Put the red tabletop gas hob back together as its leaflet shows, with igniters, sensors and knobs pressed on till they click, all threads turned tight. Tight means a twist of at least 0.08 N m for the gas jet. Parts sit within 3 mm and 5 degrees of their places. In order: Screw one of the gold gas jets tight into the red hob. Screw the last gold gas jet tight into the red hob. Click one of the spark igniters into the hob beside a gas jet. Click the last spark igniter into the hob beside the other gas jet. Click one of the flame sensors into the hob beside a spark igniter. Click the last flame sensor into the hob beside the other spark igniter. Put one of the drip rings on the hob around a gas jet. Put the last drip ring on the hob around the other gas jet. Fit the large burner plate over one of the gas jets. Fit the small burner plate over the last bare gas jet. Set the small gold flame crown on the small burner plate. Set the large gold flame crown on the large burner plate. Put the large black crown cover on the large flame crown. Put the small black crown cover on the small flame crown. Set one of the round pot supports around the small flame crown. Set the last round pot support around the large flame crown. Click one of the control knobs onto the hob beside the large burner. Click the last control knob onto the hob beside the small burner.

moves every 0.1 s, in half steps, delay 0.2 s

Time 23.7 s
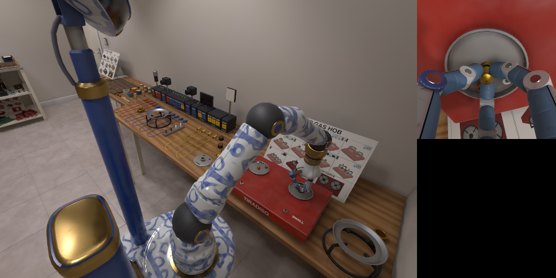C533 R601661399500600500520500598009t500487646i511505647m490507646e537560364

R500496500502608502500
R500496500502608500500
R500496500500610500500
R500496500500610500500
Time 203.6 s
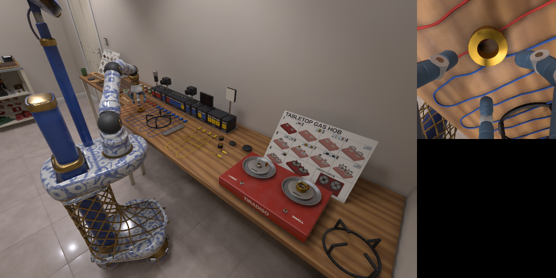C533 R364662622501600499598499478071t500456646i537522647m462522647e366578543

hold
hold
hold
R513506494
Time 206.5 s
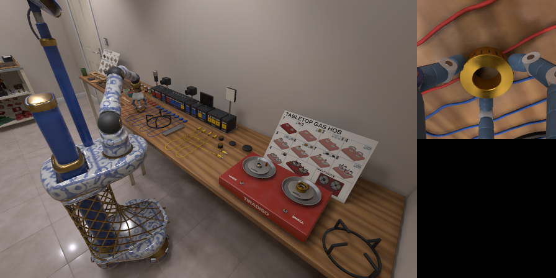C533 R365677623500600500598500478051t500467646i530517646m471516646e366585547

hold
R500480500
R502458498
R507432493
R516418484
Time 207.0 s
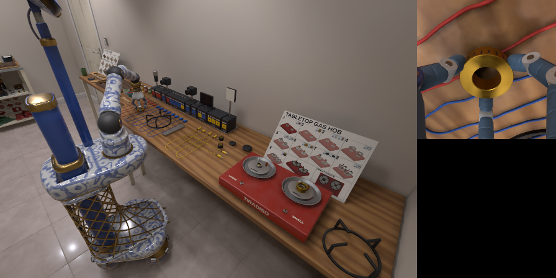C533 R365675623500600500598500478051t500466646i530517646m471516646e366584546

R536408467
R555410446
R575424427498502500500
R586444418
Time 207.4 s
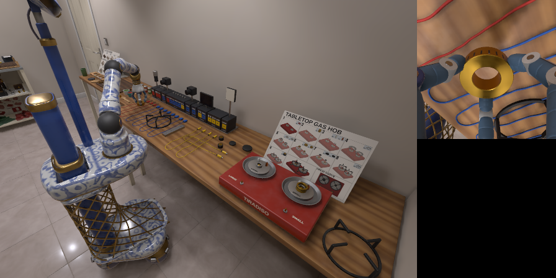C533 R370658618500600501598500478051t500466646i530517646m471516646e368574541

R593466410
R596480406
R598490406498502500500
R598494406
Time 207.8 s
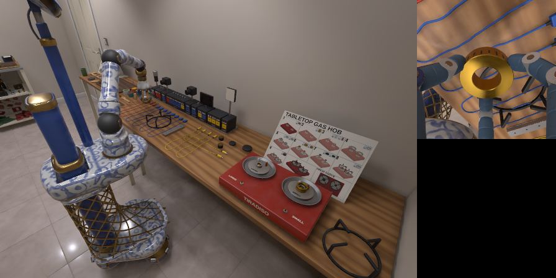C533 R387648601500600500597500477051t500466646i530517646m471516646e375559526

R598498406
R598498404
R598498404498502498500
R598498406
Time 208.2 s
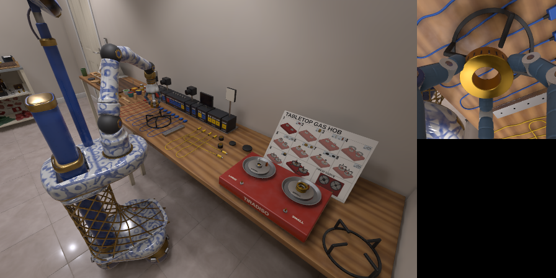C533 R408647581499600500597501476051t500466646i530517646m471516646e382550513

R596500406
R598500406
R596498406500502498500
R594498408
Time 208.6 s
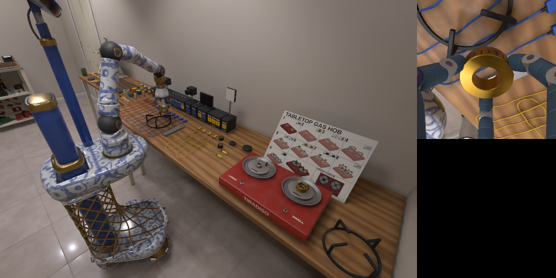C533 R428647562499600500597501476051t500466646i530517646m471516646e387545503

R586498418
R573500429
R555498446498502500500
R539498462
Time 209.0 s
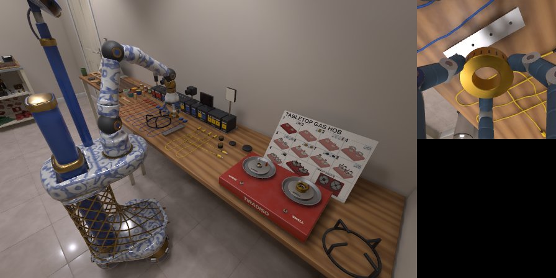C533 R445647546500600501597500475051t500466646i530517646m471516646e392544497

R523498477
R512498488
hold
hold
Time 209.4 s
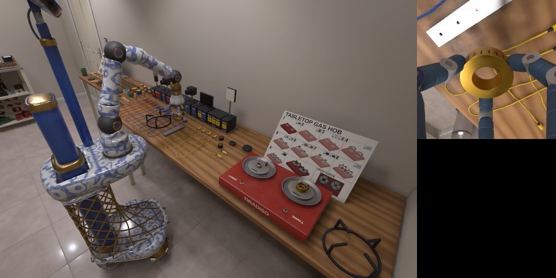C533 R454647537499600501597501474051t500466646i530517646m471516646e395545496

hold
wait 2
B500497500
B501491500
B503484500
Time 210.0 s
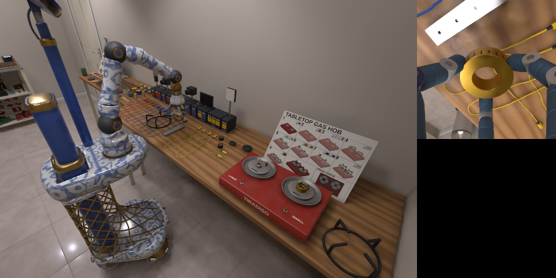C533 R454647536500600500597500474051t500466646i530517646m471516646e395545496

B504477500
B505470500
B505464500
B506458500
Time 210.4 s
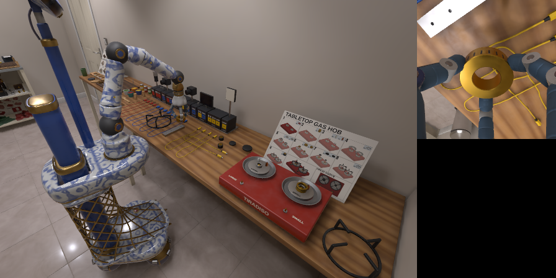C533 R459647532500600500597500474051t500466646i530517646m471516646e400545492

B507453500
B509447500
B509443500
B510439501
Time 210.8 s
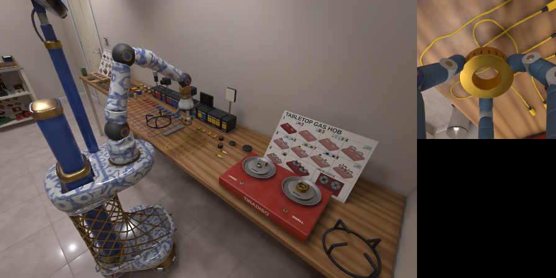C533 R471647520500600500597500474051t500466646i530517646m471516646e412545480

B510435501
B510432500
B510431500
B511429500
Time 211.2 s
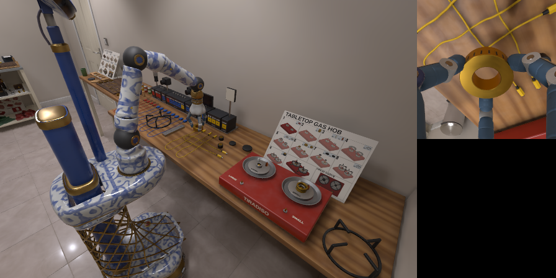C533 R489647502500600500597500474051t500466646i530517646m471516646e430545462

Ri484491495m517492494 B512429500
B512428500
B511429500
B510430501
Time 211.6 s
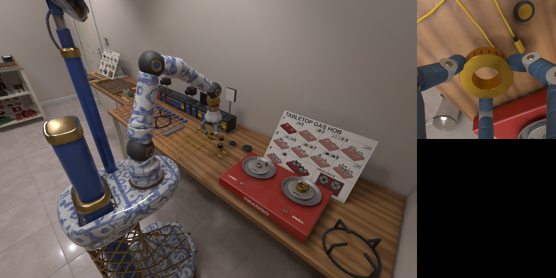C533 R511647481500600500597500474051t500466646i530517646m471516646e451545441

B510433501
B510435500
B510438500
B509442500
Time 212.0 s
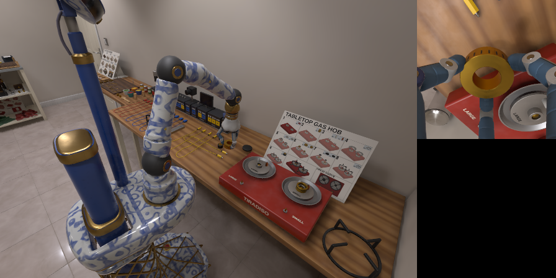C533 R531647460500600500597500474052t500467646i530517646m471517646e472545420

B508447500
B508452500
B507457500
B506463500
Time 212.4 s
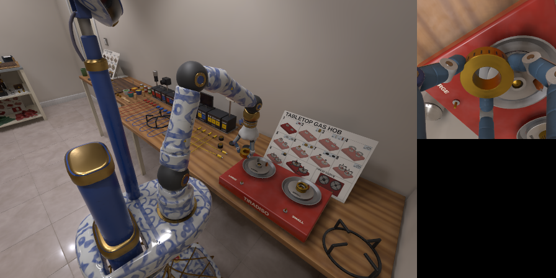C533 R549647443500600500597501474052t500467646i530517646m471517646e490545402

B505470500
B504476500
B502482500
B501489500
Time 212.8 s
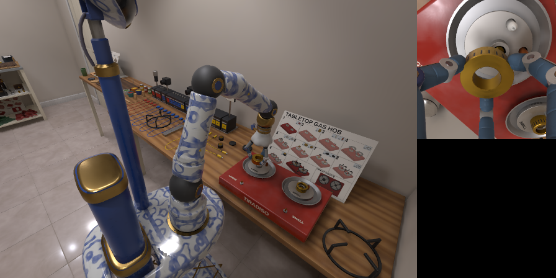C533 R561647432500600500597501474052t500467646i530517646m471517646e502545391

hold
Rt500512496i483492495m516490494
hold
hold
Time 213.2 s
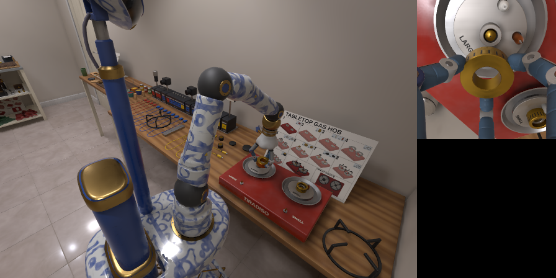C533 R565647428500600500597501474052t500467646i530517646m471517646e505545387

hold
hold
R496502531502500498500
R494506557504500497500
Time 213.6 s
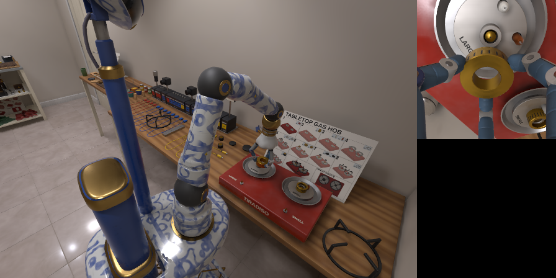C533 R564647428500600500597500474051t500467646i530517647m471516646e505545388

R494514547
R496520517
R498524500
R500526500
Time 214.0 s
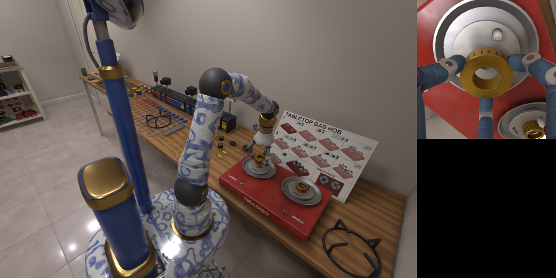C533 R563649436501600501597500474051t500467646i530517647m471516646e506546392

R500524500i484491494m517492493
R500518498
R500510498
hold
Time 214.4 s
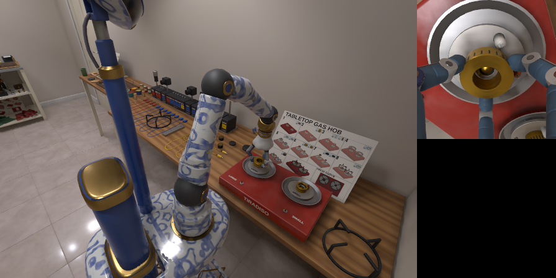C533 R563655436501600502597500474051t500467646i530517647m471516646e508547394

hold
hold
R500504500
R500510500
R500510498
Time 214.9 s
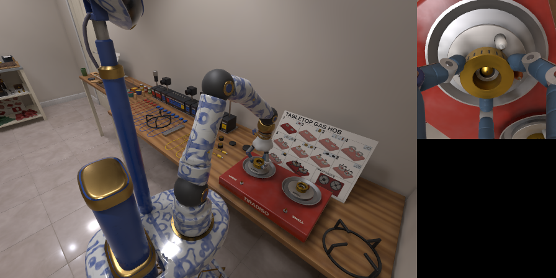C533 R563656436501600502597500474051t500467646i530517647m471517646e508548394

R500506498
hold
hold
hold
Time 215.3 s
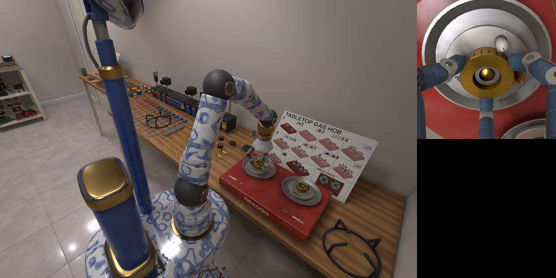C533 R563658436501600502597500474051t500467646i530517647m471517646e509548395

R500500500t500506499i491496498m509495498
Rt500501500i499500500m501500500
Rt500499500i501500500m499500500
Rt500498500i501501500m499501500
Rt500498500i501501500m499501500
Rt500497500i502501500m498501500
Rt500493500i506503500m494504500
Ri505503500
hold
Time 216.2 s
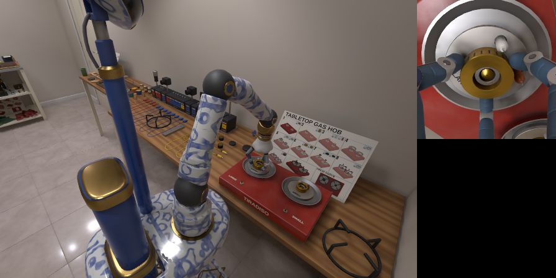C533 R563658436501600502597500474057t500464646i532519647m469518647e509548395

Rm498501500
hold
hold
R500480500t500499500m499500500
R501462504
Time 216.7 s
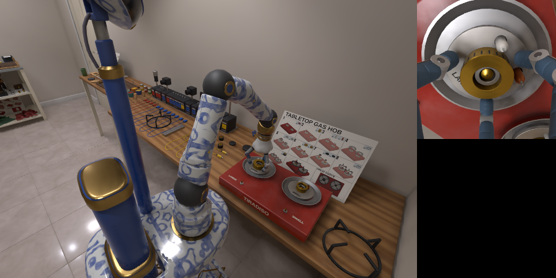C533 R563658436501600502597500474069t500458646i537521647m463521646e509548395

R499454524
R499456551
R497470581
R496482602500498500500
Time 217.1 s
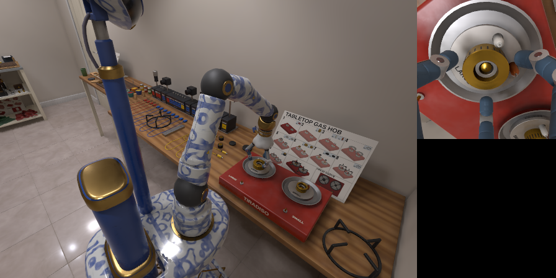C533 R563652438501600502597500474070t500457646i537521647m463521646e507547394

R496492614
R496496616500498500500
R496502618
R496510618500498500500
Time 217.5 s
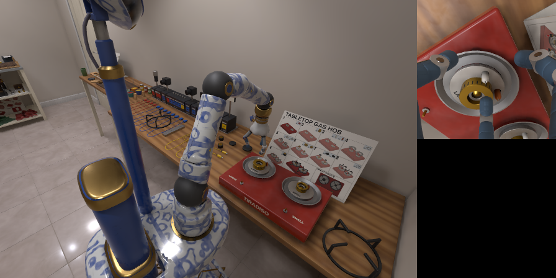C533 R563647458501600501597500475070t500457646i537521647m463521646e509552404

R495524612
R496538602
R499552581502498502500
R500558557
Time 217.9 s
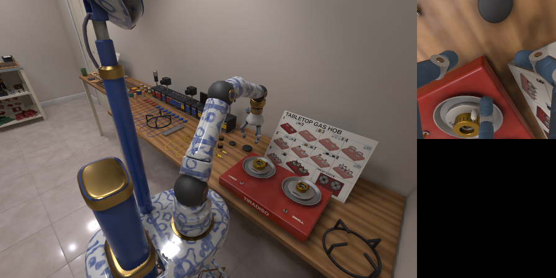C533 R562649482500600500597500476070t500457646i537521647m463521646e513565419

R502552530
R500540514
R501526504
R500516502
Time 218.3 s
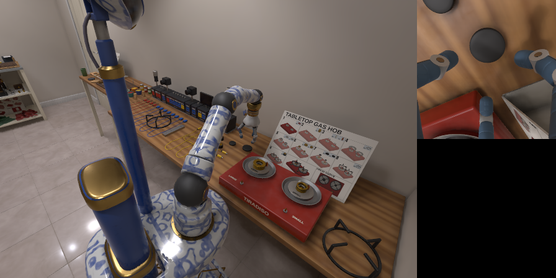C533 R561660495499600500597501477070t500457646i537521647m463521646e517578429

hold
hold
hold
R500526500
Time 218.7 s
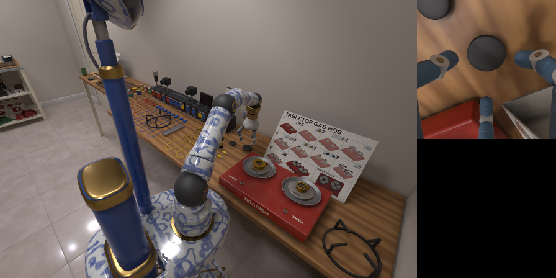C533 R561664495499600500597501477070t500457646i537521647m463521646e517580430

R498554500
R498560500
R500548500
R500534500
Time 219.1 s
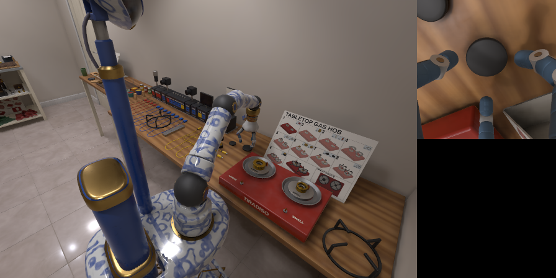C533 R561670495499600501597501477070t500457646i537521647m463521646e517582431

R500522500
hold
R500502500
hold
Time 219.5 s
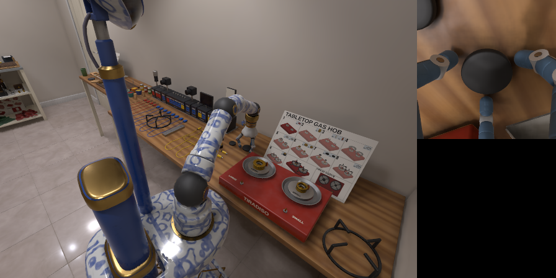C533 R561677495499600500597501477070t500457646i537521647m463521646e518585433

hold
Rt500502500i497498499m502499500
Rt500505500i495497499m504498500
Rm504498500
Rt500505500i496498500m504498500
Rt500505500i496498500m504498500
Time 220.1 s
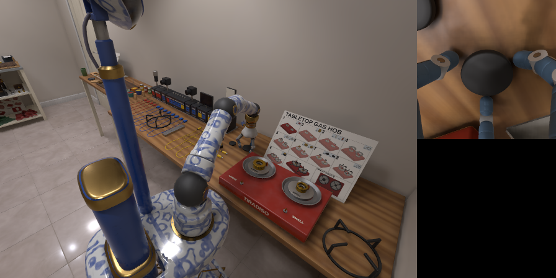C533 R561678495499600501597501477066t500459646i535520646m464521647e518585433

Rm504498500
Rt500504500i501500500m504498500
Rt500502499i497498499m503498499
Rt500507498i490494497m509495497
Rt500512497i483491495m515491495
Rt500513496i482490494m517490494
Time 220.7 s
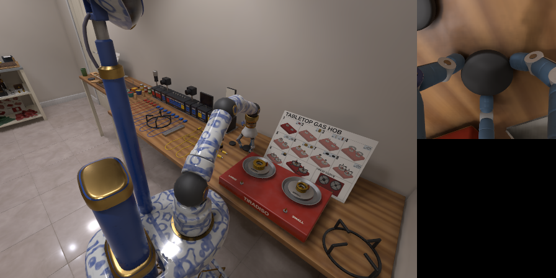C533 R561678495500600501597501477056t500465646i532518646m469518646e518585433

hold
hold
R500480498i484490495
R500456498
R499432494
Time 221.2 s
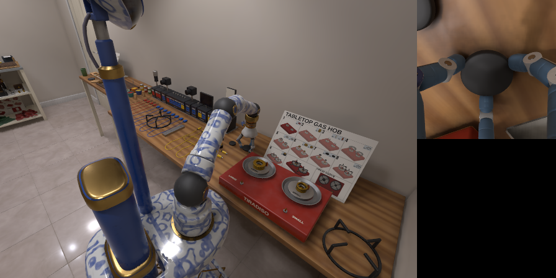C533 R561678495499600501597501477054t500466646i530518646m469517646e518585433

R500418486
R501404465
R504398443
R505410417498502500500
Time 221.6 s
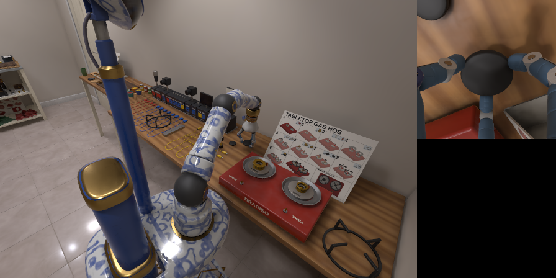C533 R561666494500600501597501477054t500466646i531518646m470517646e517579429

R504430395
R503456378
R507478372
R506492370498502500500
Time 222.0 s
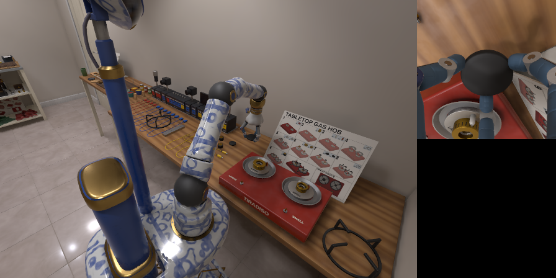C533 R562647478500600501597500476054t500466646i531518646m470517646e513562416

R507498372
R504498382
R504500398498502502500
R503500423
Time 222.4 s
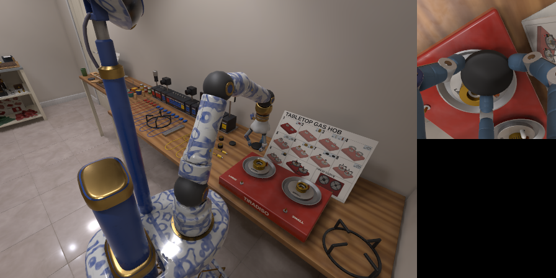C533 R563645452500600501597500476054t500466646i531518646m470517646e508550399

R503500445
R502500467
R500500484
R501500494
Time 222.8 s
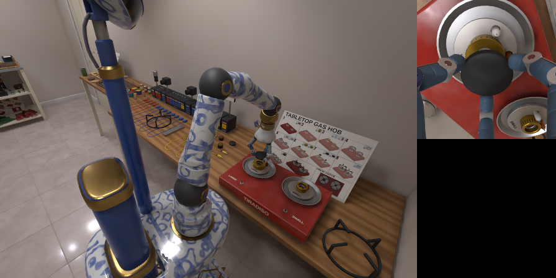C533 R564645435500600501597501475054t500466646i531518646m470517646e506545390

hold
Ri483490494m516492494
hold
R498502502
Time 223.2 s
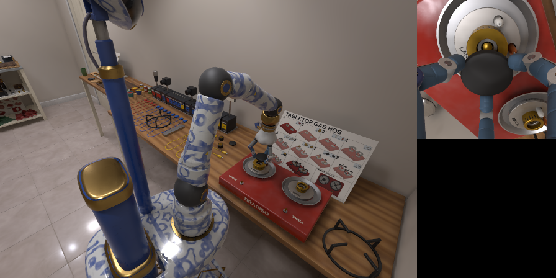C533 R564645433499600501597501475054t500466646i531518646m470517646e506545389

R496518513
R493534521
R497536519
R499528506
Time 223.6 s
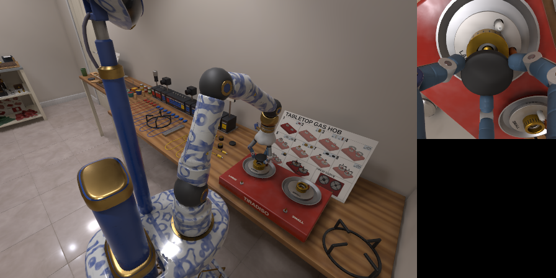C533 R564647434499600501597501475054t500466646i531517646m470518646e506545390

R500520500
R500514500
R500510500
R500508498
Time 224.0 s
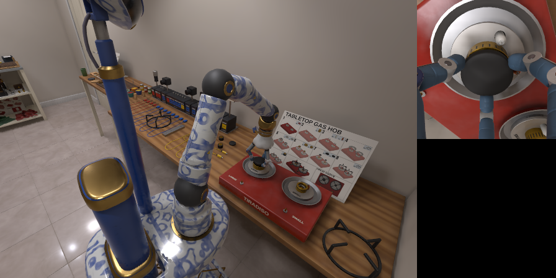C533 R563653436499600500597501475054t500466646i531517646m470518646e508547393

hold
hold
hold
R500500500t500506499i491495498m508496498
